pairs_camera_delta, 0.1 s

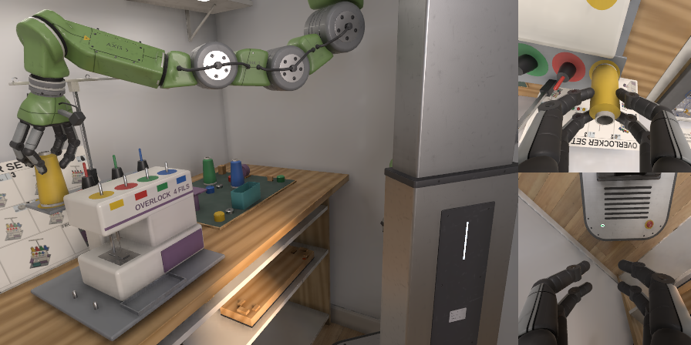R 505 224 1227, 7 96 28, -97 13 -20, 40, tips 18 -28 146, 18 28 147, -18 28 147, -18 -28 147. L -446 -22 716, -24 89 38, -39 27 -88, 29, tips 19 23 145, 18 -22 146, -18 -20 146, -18 20 145. Base. Camera 1236, -7 -96 -27

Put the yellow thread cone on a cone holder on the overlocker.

R: position x=+0 y=+0 z=+0 rotation rx=+0.0 ry=+0.0 rz=-0.1 grip=+1 index index_x=+0 index_y=+0 index_z=+0 middle middle_x=+0 middle_y=+0 middle_z=+0 ring ring_x=+0 ring_y=+0 ring_z=+0 | L: position x=+0 y=+1 z=+0 grip=+4 thumb thumb_x=+0 thumb_y=+3 thumb_z=+0 index index_x=+0 index_y=-3 index_z=+0 middle middle_x=+0 middle_y=-2 middle_z=+0 ring ring_x=+0 ring_y=+2 ring_z=+0 | base forward=+0 left=+0 turn_left=+0.0
